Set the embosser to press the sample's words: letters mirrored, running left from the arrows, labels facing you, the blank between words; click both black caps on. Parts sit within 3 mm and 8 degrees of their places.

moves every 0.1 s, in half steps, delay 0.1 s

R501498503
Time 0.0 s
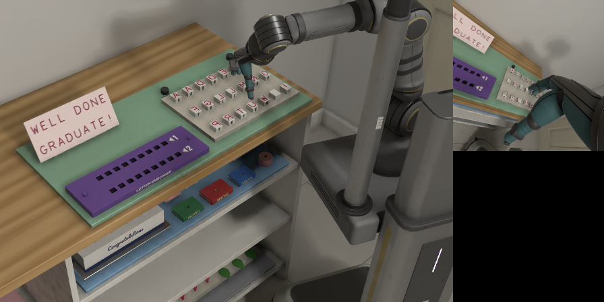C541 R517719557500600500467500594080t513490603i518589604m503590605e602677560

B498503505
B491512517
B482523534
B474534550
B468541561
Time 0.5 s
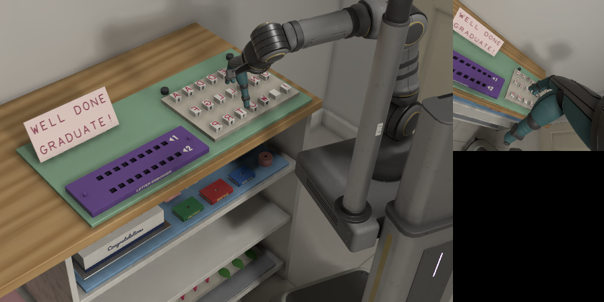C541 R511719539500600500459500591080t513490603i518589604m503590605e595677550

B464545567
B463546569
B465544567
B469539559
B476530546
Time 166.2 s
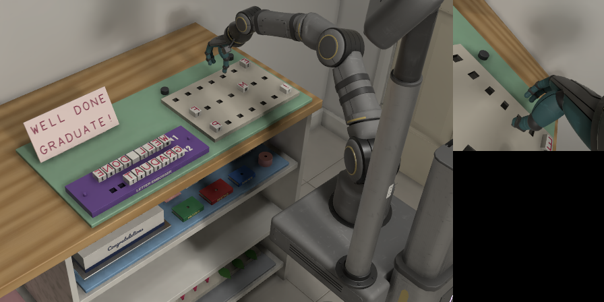C541 R506768651500600500431500573043t513511605i518567605m503567605e574706574

R579516581
R575522575
R562522560
R546518545
R528512527
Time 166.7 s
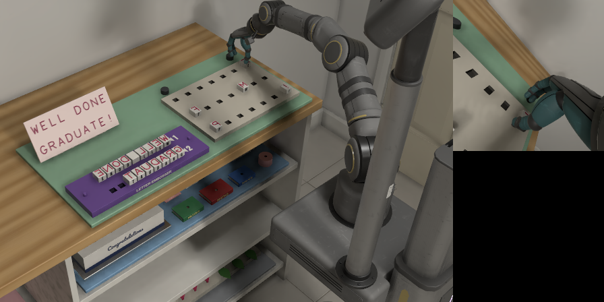C541 R521772666500600500431500573043t513511605i518567605m503567605e578717580

R514506512
hold
hold
hold
R500510500t500504500i500497500m500497500
R498520499t500506500i500495500m500495500
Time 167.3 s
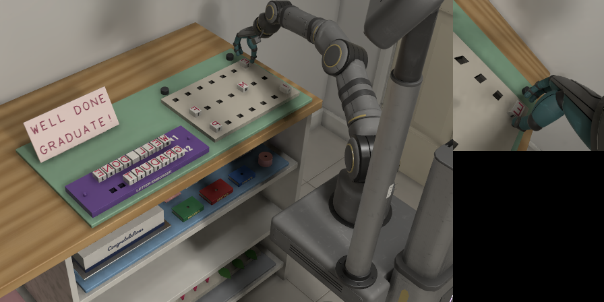C541 R524773668500600500432500573043t513511605i518567605m503567605e578718581

R499528497i500495500
R498526499t500505500i500495500m500495500
R500518500t500505500i500495500m500495500
Rt500505500i500495500m500495500
Rt500505500i500495500m500495500
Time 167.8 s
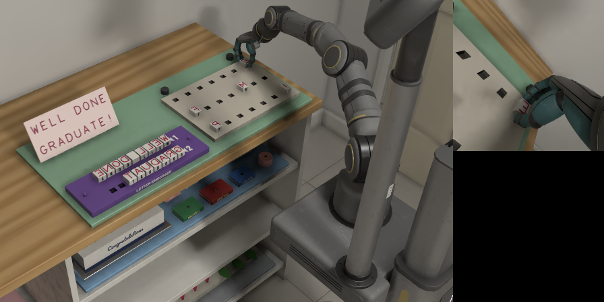C541 R523778668500600500432500573028t513519605i518559605m503560605e578719582

Rt500500499i500495500m500495500
Rt500502500i500499500m500499500
Rt500507498i500497499
Rt501511498i500496499m500499499
hold
Ri500494499m500497499
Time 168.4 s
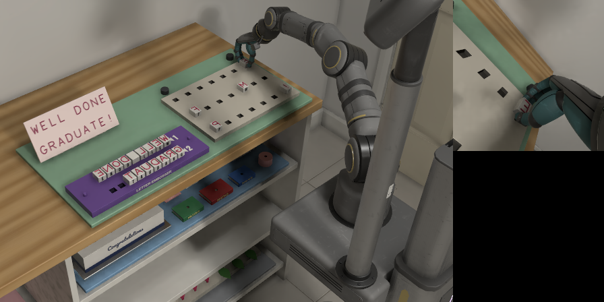C541 R524778668500600500432500573024t513520605i518557606m503557605e578719582

R500500500t500509498
R500492500
R500478500
R495464496
R489454489
R473450476
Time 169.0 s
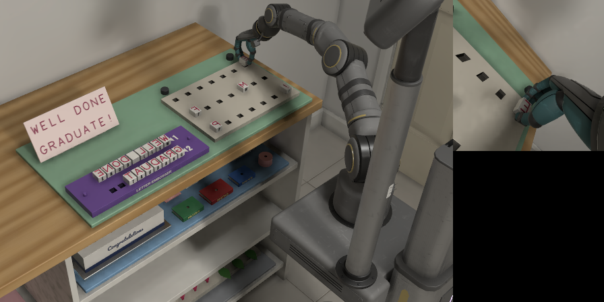C541 R523774667500600500432500573024t513521604i518557606m503557605e578718581

R456452460
R440462442e491452475
R427476431
R418488420
R414496415
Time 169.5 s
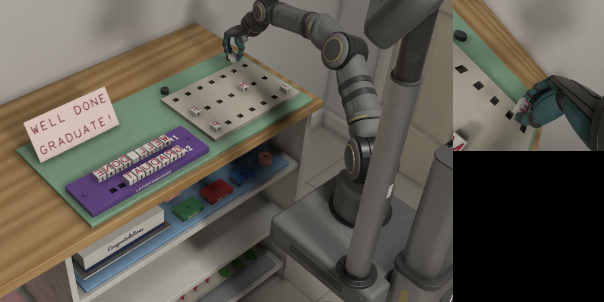C541 R511767656500600500432500573024t513521604i518557606m503557605e575708576

R412498409
R411498407
R413498403
R412500399
R412500394
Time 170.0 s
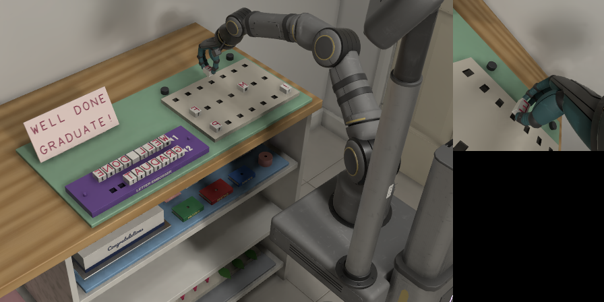C541 R493767638500600500432500573024t513521604i518557606m503557605e567701567

R412500390t502508498
R413498386
R415498380
R419498377
R422500374
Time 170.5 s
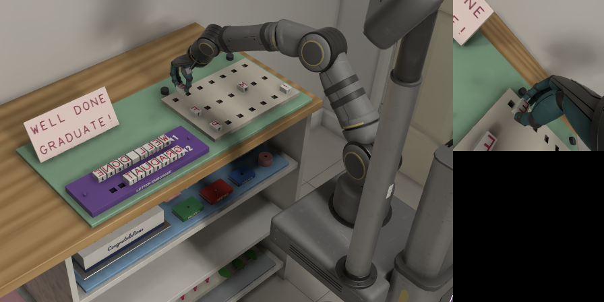C541 R475767614500600500432500573024t514520604i518557606m503557605e558696556

R426500372e462490445
R429500369e466492447
R434498366
R439500364
R446498365t500508499i499494498m501497499
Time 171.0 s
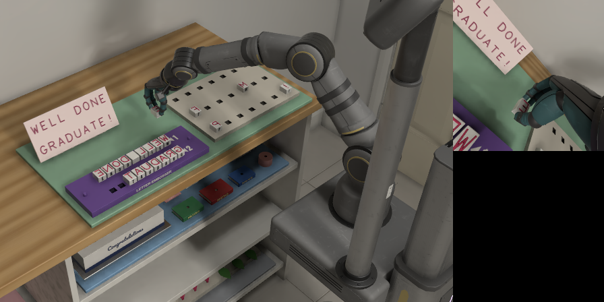C541 R461767588500600500432500573024t514520604i518557606m503557605e550694545

R450498364
R456498367
R458498366
R465500371
R469500372
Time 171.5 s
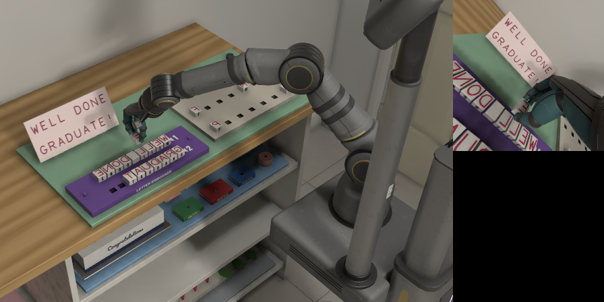C541 R451767560500600500432500573024t513520605i517556605m504557605e545694534

R473504376
R476508380
R483514395
R488516419
R494514448
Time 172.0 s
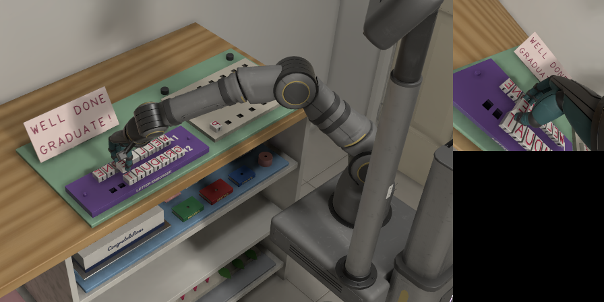C541 R446769537500600500432500573024t513520605i517556605m504557605e541697525

hold
hold
hold
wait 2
R499504502
R502508501
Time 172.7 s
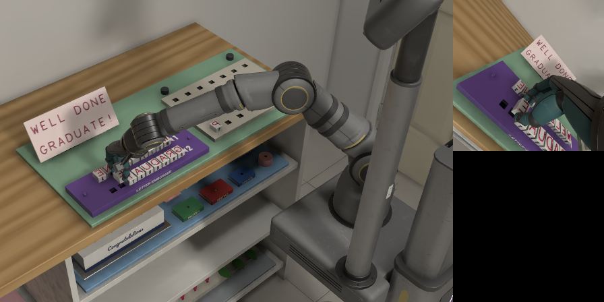C541 R446770534500600500432500573024t513520605i517556605m504557605e540698523

R502512501
R502514501
R501514503
R501514503
R501514503
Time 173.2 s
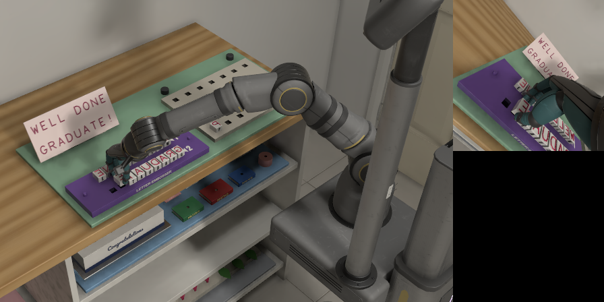C541 R446773534500600500431500573024t513520605i517556605m504557605e539699523

R502514501
R502514501
R502512501
hold
hold
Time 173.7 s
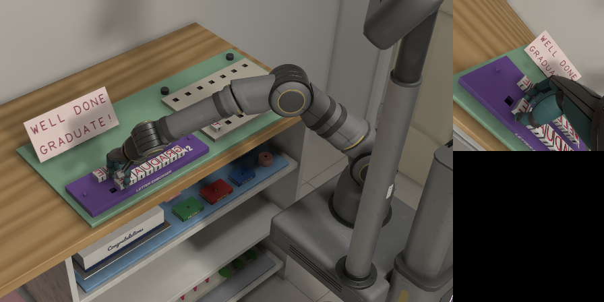C541 R446776534500600500432500573024t513520605i517556605m504557605e539699523

hold
Rt500508498i500496499m500498499
R499498502t500503500i500498500m500499500
Rt500499500i500501500m500501500
R499496502i500501500m500501500
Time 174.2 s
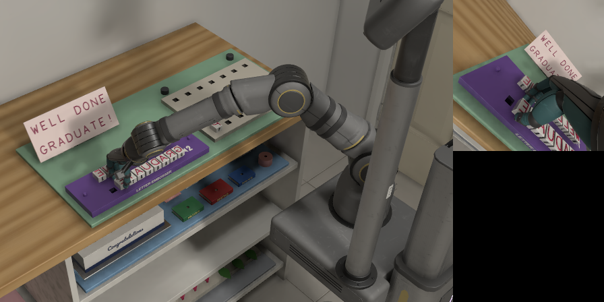C541 R446776534500600500432500573025t513519605i517557605m504557605e538699523

R502484501t500498500i500502500m500502500
R501470503t500498500i500502500m500503500
R507458509t500496500i500505500m500505500
R511456520t500493500i500508500m500508500
R522468540
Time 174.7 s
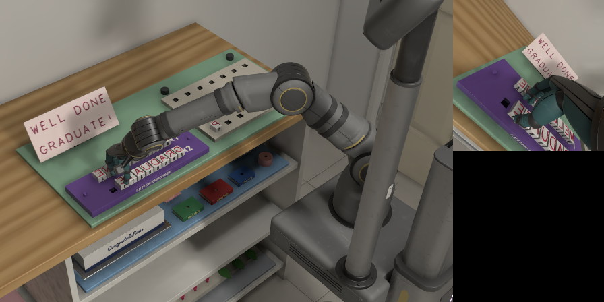C541 R446770535500600500432500573035t513515605i517562605m504563605e540697524

R532482559
R539492577
R547496589
R553498596
R556498599e538474538
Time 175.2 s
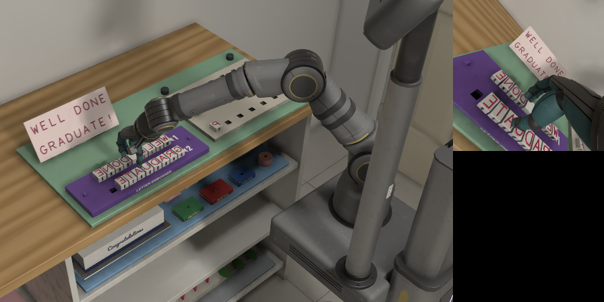C541 R454768549500600500431500573043t513511605i517567605m504567605e547692529

R559498603
R562498606
R568498608
R573500611
R577500612
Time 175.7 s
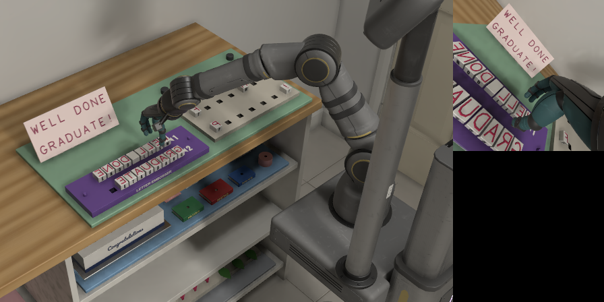C541 R467768570500600500431500573043t513511605i517567605m504567605e555687535

R581500614
R587500614
R591498614
R597498612
R602498609
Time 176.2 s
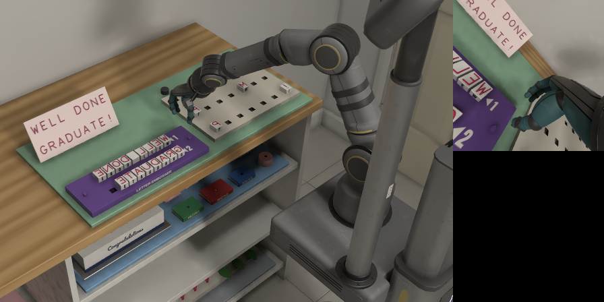C541 R484768593500600500431500573043t513511605i517567605m504567605e564684542

R608500605
R611498603
R615498598
R618498592
R620500587
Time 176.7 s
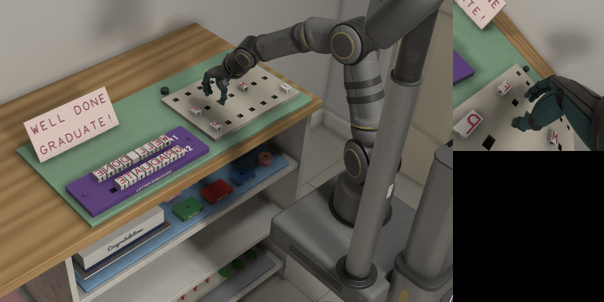C541 R506768613500600500432500573043t513511605i517567605m504567605e576683548

R622500581
R621500574
R621498568
R620504561e573512522
R616510555e573516522
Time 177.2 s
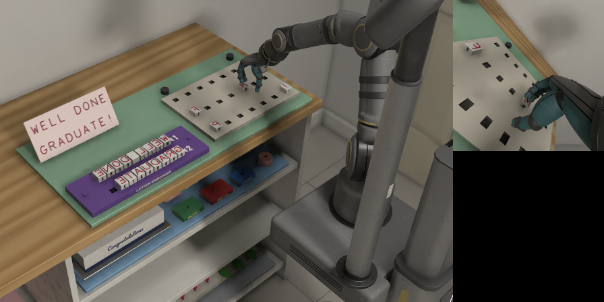C541 R530768627500600500431500573043t513511605i517567605m504567605e590685553

R612516549
R603520543
R585522535
R562518524
R535512515
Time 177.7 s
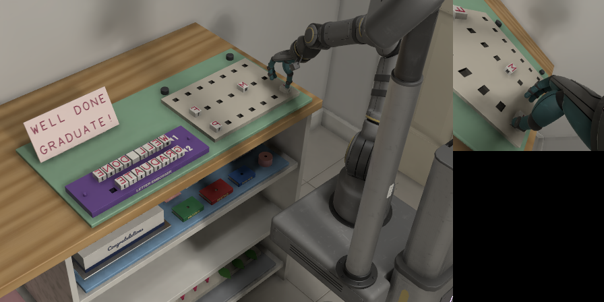C541 R550772636500600500431500573043t513511605i517567605m504567605e602688557

hold
hold
hold
hold
R502512501t500504500i500497500m500497500
R503524499t500507500i500495500m500495500
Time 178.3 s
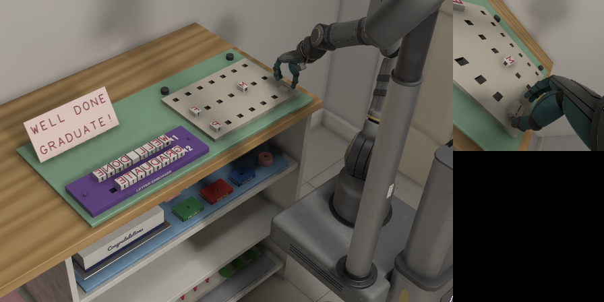C541 R552773636500600500432500573043t513511605i517567605m504567605e603689558

R503532499
R500530500t500506500i500495500m500495500
R499520502t500506500i500495500m500495500
Rt500506500i500494500m500495500
R500504500t500506500i500494500m500495500
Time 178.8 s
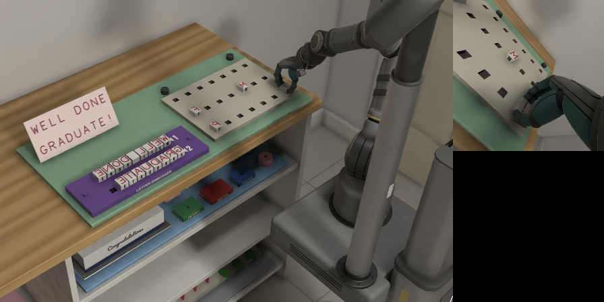C541 R552778636500600500431500573027t513519605i517559606m504559605e603691560

Rt500501499i500499500m500495500
Rt500505498i500497499m500499499
Rt500510497i500495498m500499499
hold
Rm500498499
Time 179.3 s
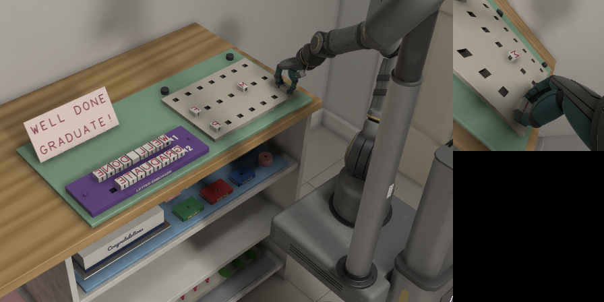C541 R552778636500600500432500573024t513521604i517557605m504558605e603691560

hold
Rt501508498
R499492502
R499478502
R494462500
R486454496
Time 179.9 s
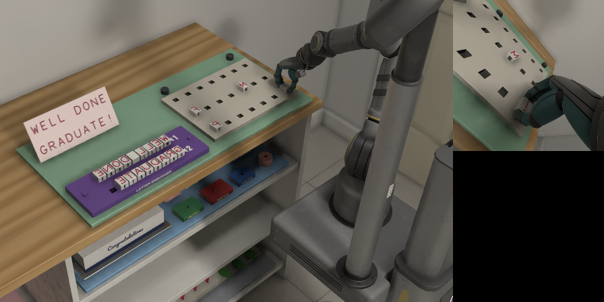C541 R552777636500600500432500573024t513521604i518558605m504558605e603690559

R468452489
R445454481
R423464472
R406478465
R394490458
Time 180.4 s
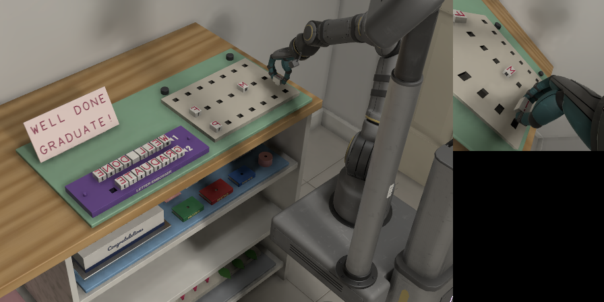C541 R543768633500600500432500573024t513521604i518558605m504558605e596686555

R388496451
R386498446
R385498439
R382498434
R381500427
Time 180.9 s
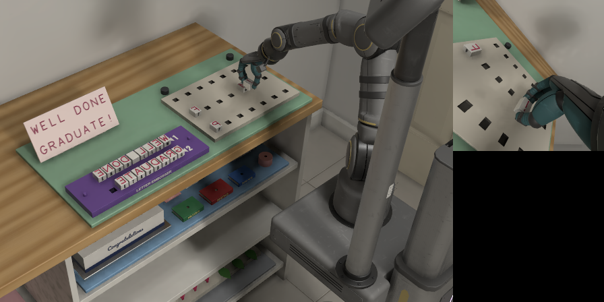C541 R520767623500600500432500573024t513521604i518558605m504558605e583684552

R382500420
R382500414
R384498409t502508499i500494499m500497499
R387498403
R391500398
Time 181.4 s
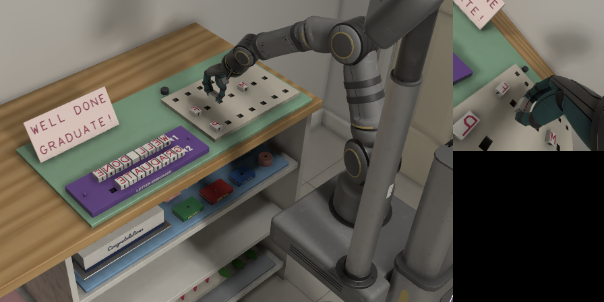C541 R497767606500600500432500573024t513521604i518558605m504558605e570684545

R397500394e450508470
R402500392
R406498392
R412498390
R416498389
